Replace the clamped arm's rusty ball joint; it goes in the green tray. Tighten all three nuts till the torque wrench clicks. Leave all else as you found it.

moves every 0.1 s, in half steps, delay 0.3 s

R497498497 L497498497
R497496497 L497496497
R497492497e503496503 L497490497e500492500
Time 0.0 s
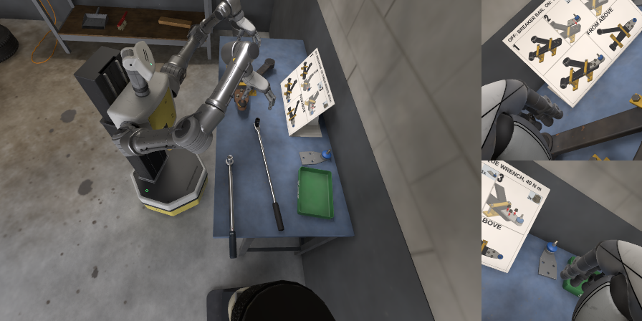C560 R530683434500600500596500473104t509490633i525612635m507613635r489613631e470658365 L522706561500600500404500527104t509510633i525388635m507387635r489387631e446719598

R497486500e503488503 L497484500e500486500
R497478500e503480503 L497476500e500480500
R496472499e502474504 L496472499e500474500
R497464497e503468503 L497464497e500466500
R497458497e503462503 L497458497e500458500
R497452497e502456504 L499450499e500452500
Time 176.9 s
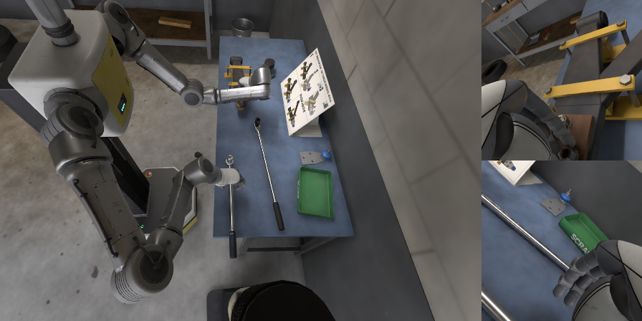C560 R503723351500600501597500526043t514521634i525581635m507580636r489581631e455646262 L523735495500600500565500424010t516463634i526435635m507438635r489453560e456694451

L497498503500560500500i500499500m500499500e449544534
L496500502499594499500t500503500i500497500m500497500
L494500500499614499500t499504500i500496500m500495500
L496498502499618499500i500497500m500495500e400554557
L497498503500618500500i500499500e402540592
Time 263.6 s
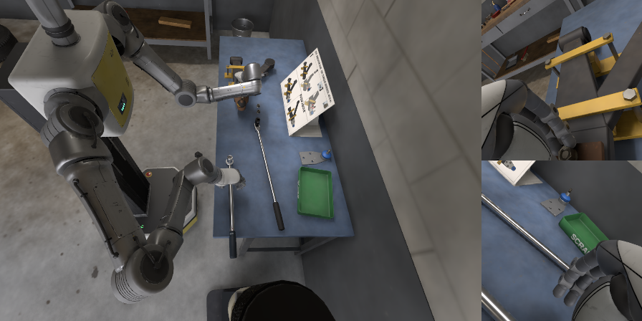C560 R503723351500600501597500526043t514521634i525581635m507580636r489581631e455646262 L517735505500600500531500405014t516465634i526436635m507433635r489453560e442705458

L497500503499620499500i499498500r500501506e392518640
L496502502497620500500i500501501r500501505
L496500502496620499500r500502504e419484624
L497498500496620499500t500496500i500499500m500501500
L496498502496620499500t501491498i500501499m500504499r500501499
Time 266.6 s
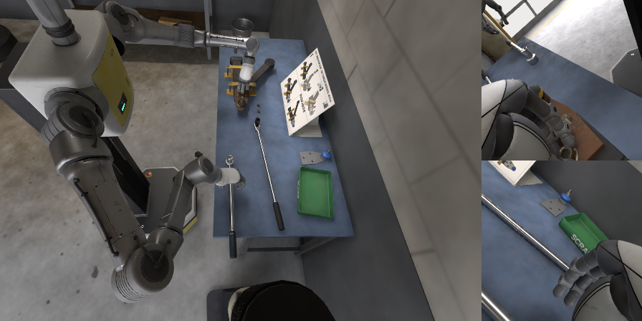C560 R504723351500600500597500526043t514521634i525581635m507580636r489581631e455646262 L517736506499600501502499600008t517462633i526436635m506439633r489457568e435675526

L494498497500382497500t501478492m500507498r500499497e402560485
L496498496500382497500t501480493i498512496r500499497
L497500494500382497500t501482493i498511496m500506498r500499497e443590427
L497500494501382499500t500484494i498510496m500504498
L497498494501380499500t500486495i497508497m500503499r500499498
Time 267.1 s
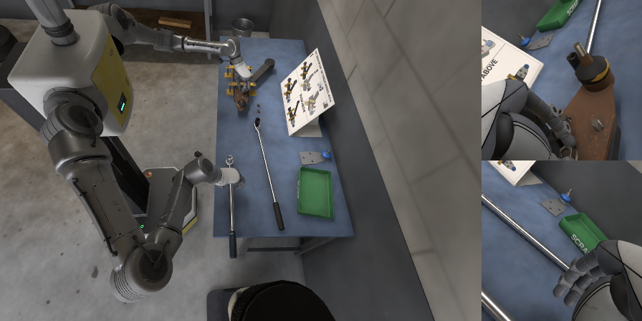C560 R503723351500600500597500526043t514521634i525581635m507580636r489581631e455646262 L517735506499600500415499552008t517461634i526436635m506438634r489456563e410688527

L500500494503380500500t499488496m501502499
L498500496503380500500t499489496r499498499
L500498497503382500500t499489496i498508497
L500500497501382501500t499489496m500502499
L500500497501382501500t499487496
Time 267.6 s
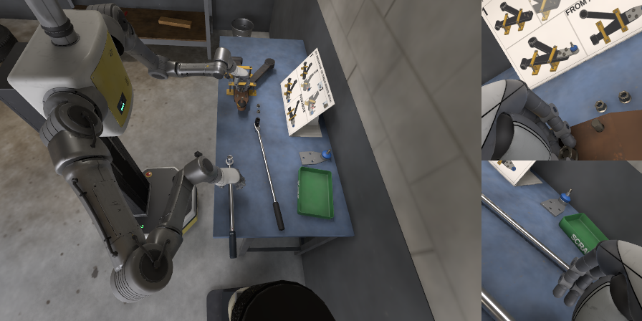C560 R503723351500600500597500526043t514521634i525581635m507580636r489581631e455646262 L516735506500600499412500452009t517462634i526436635m507438634r489454560e409709498

L501498496503380503500t500485495i498510497e606486402
L500498497503380503500t500483494m500503499
L501498499500382503500t500483495i498511497
L501498501500382503500t499484495
L501498501501388501500t499484495i497510497e618428424
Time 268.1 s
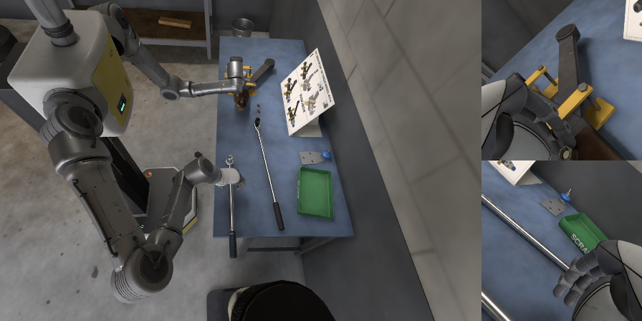C560 R503723351500600500597500526043t514521634i525581635m507580636r489581631e455646262 L517735505501600499497499400009t516462634i526437635m506438634r488453560e431710471

L499498499501428501500t499486495i497508497m500502499e583444438
L500500497500472503500t499487496i498506498m500501500
Lt498490496i498507497
L497500500t498492497
Lt498494498i499505498m500501499
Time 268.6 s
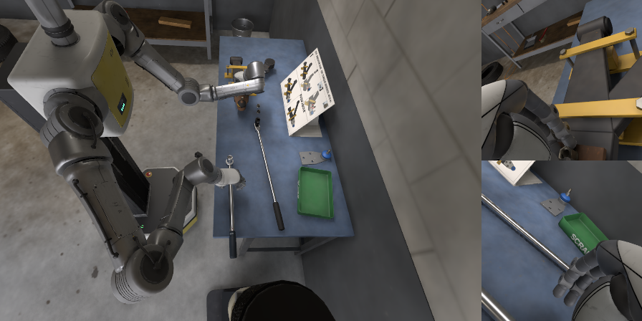C560 R504723351500600500597500526043t514521634i525581635m507580636r489581631e455646262 L517735505500600500565500424009t517462634i526436636m506437634r488453560e452698457

Lt500497500i500502500m501500500
L499500499500502500500t500499500i500500501m500499500
L497500500500512500500t500501500i500499500m500499500
L497500500500526500500m500499500
L497500503500560500500t500501500i499499500m500498500
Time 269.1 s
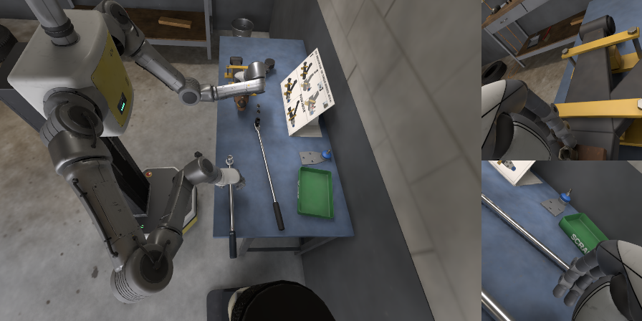C560 R503723351500600500597500526043t514521634i525581635m507580636r489581631e455646262 L517735505500600500564500423010t516463634i527435636m507437635r488453560e452698457

L497500503499594499500t500503500i499497500m500496500
L496500502499614499500t499505500i499494500m500493500r500501503
L496500502499620499500t499505500m500493500r501503506e394554551
L496498504501620499500i500497500m500496501r501503507e391540601
L496498504500620497500m500499500r501502507e390520643
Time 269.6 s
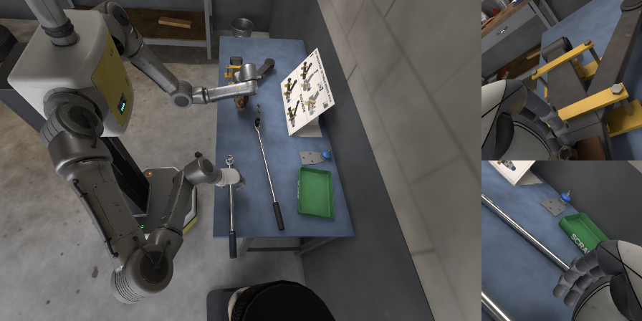C560 R503723351500600501597500526043t514521634i525581635m507580636r489581631e455646262 L517735505499600500510500401018t516466634i526432636m506433635r488453561e437708460

L496500502499620499500i500503499m501501500r500501505e401500646
L496500499496620499500i500506498
L498500493496620499500i500510498r500500502
L500498489496622499500t500497500i501510498
L501498482496624499500t501492498i503514497m499503499r500499499
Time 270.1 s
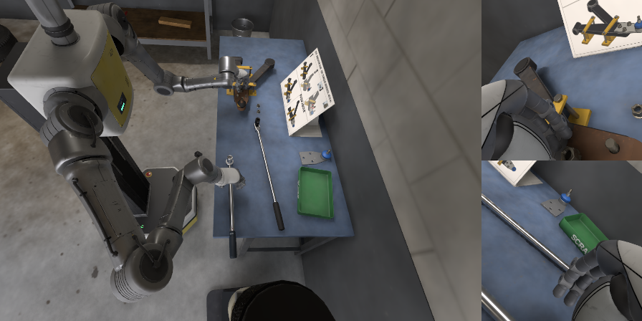C560 R503723352500600500597500526043t514521634i525581635m507580636r489581631e455646262 L516735507499600502420500440029t515469634i524419637m507429635r489457570e413712490

R498500493500500500500 L501496476493626499500t501486496i505518497m500506498r500500497
L499498466492628500500t501482494i506520496m500508497
L497498459490628502500t501486495r500500497e552406585
L497496489494624500500t500492498i501504499m500501500r500500497e577416556
L500496497494622500500t500499500i501496501m500495502r500500497e600432525
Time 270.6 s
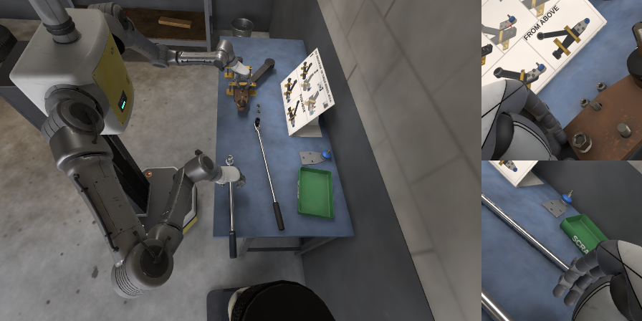C560 R503723352500600500597500526043t514521634i525581635m507580636r489581631e455646262 L517736507499600502408498539011t517460632i524431634m507435633r489457569e408694522

L501498499496620502500t500503501i501494502m501493503r500500497
L503496497496620502500t499504501r500499498
L504496496497620503500t499505501m500496501r500499500
L501496496499612501500t499505501i500499501m500499501r500501506
L499494499501572501500r500501506
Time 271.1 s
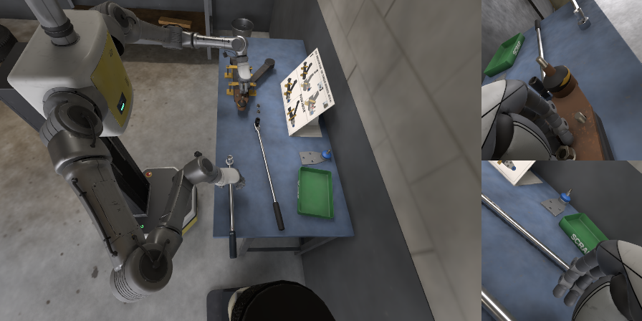C560 R503723351500600500597500526043t514521634i525581635m507580636r489581631e455646262 L517736506501600501490499599019t516465634i525430635m507430635r489456564e432677527

L494496500501530501500t500502500r500501506
hold
hold
Lt500498500i500503500m500503499
L500500500500498500500t501495500i500506499m500506499
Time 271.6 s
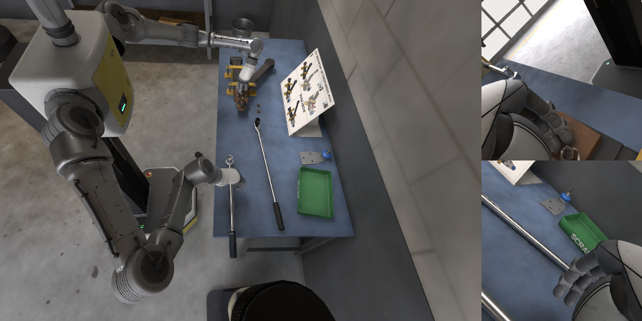C560 R503723351500600500597500526043t514521634i525581635m507580636r489581631e455646262 L517735505500600500541500591024t515470634i525429636m507429636r490457571e446671522

R500500500 L500500500500496500500
L497500500500496500500t501496500i500506500m500505500
L497498500500488500500t501496500i500499500m500503500
L497498500500474500500t501496500i500499500
L497500500500440500500t500496499i500503499m500502499r500499499
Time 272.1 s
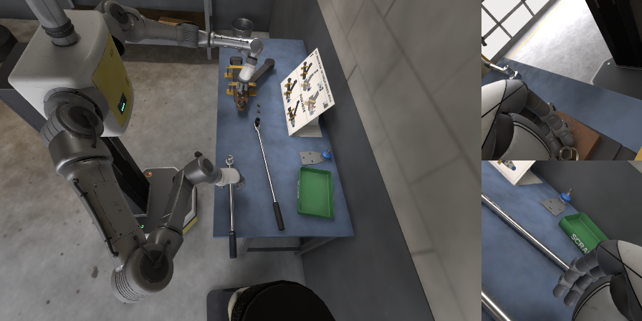C560 R503723351500600500597500526043t514521634i525581635m507580636r489581631e455647262 L517735506500600500540500592015t516466634i526434635m507435635r490457572e446671522

L494500500500406500500t501488496i499508498m500505497r500500497
L493500502500386500500t502480492i498512496m499508495
L493500502499382499500t502481493i498509497m499507497r500500497
L494498500500380497500t502481493i498510497m499507498r500500497
L494498497500380497500t502480493i498511497m500507498r500500497e400562483
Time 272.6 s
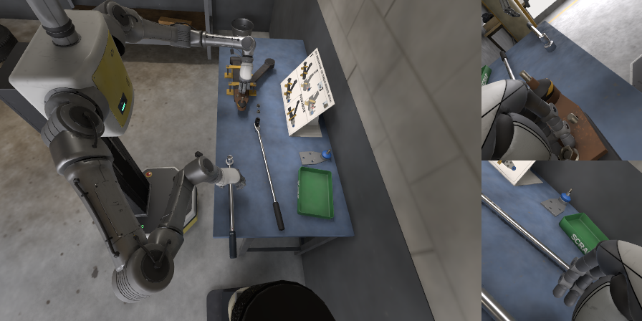C560 R503723351500600500597500526043t514521634i525581635m507580636r489581631e455646262 L517735506499600501481499598009t516463634i526436635m507439634r490457569e430677528

L494500495500382497500t502480493m500506498r500500497
L494500495500382497500t501483494i498511496m500506497r500500497e441590425
L496500493500382497500t501485495i498509497m500505497r500499497e467598398
L497500494501380499500t501487496i499508497m500504498r500499497e496594376
L498500493503380500500t501488496
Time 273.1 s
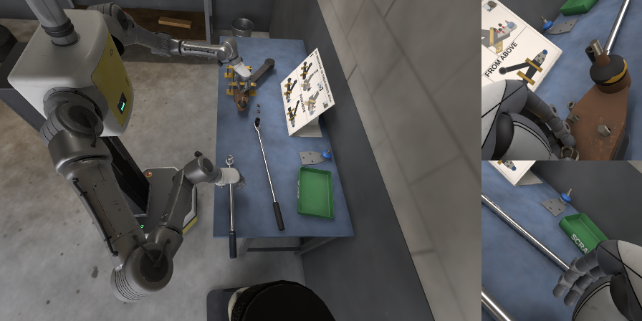C560 R503723351500600500597500526043t514521634i525581635m507580636r489581631e455646262 L517735506499600500406499534008t517462634i526435636m506440634r490457565e407693523

L498500493503380500500t501489496r500499498
L500500494503382500500t501489497i498507498
L500500494501382501500t501489497r499499499
L501500496501382501500t501487496r499498499e594504394
L501500496503380503500t501487496
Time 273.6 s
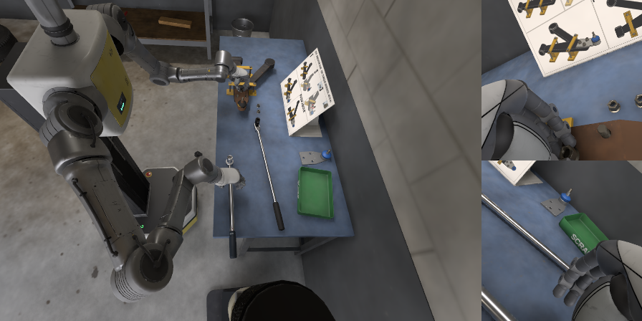C560 R503723351500600500597500526043t514521634i525581635m507580636r489581631e455646263 L516735506500600499424500435008t516463634i526436635m506440634r489455561e412711491

L501500496503380503500t501488496m500503499
L503500497503382503500t501489496e614454431
L503498500501382501500t501489497i499506498
L503498503501388501500t501489497e619428426
L501500499500428503500t501488496e586444435
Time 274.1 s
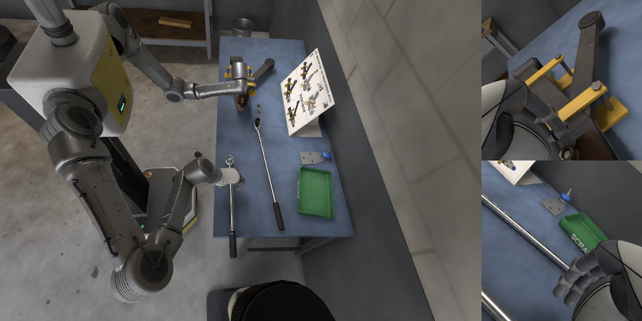C560 R503723351500600500597500526043t514521634i525581635m507580636r489581631e455646262 L516735505501600499517499402009t516463634i526436635m506440634r489453560e437708467

L501500496500472503500t501487496m500502499
Lt501490497m500504498
hold
Lt500493498i499505499m500503499
Lt500497499i500502499m500501499
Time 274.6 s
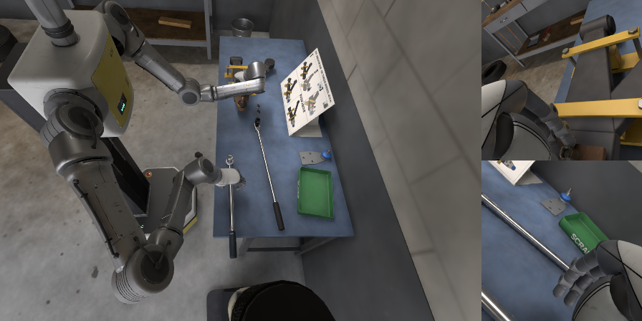C560 R503723351500600500597500526043t514521634i525581635m507580636r489581631e455647262 L517735505500600500565500424009t517462634i526435636m506439634r489453560e452698456

L500500500500504500500t500500499i500499500m500499500
L499500501500512500500t500501500
L499500501500526500500i500499500m500499500
L499500501499560499500t500501500i500499500m500499500
L497500503499594499500t500503500i500497500m500497500
